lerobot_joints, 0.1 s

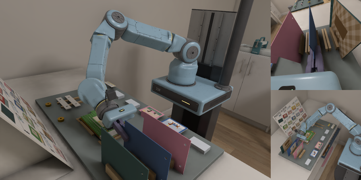R joints 23 71 50 88 28 46 44, 632 238 80, -1 94 -35, 100 1 0, 1. Torso joints 505. Base. Camera 902 558 410, -61 -67 -41, -76 65 6
{"j1.pos": 22.8, "j2.pos": 70.7, "j3.pos": 49.6, "j4.pos": 88.2, "j5.pos": 27.8, "j6.pos": 45.7, "j7.pos": 44.0, "grip.pos": 1, "t1.pos": 504.6, "forward.pos": 0.0, "left.pos": 0.0, "turn_left.pos": 0.0}

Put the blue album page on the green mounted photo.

{"j1.pos": 23.2, "j2.pos": 69.4, "j3.pos": 49.6, "j4.pos": 88.6, "j5.pos": 27.8, "j6.pos": 46.4, "j7.pos": 44.4, "grip.pos": 0, "t1.pos": 504.7, "forward.pos": 0.0, "left.pos": 0.0, "turn_left.pos": 0.0}
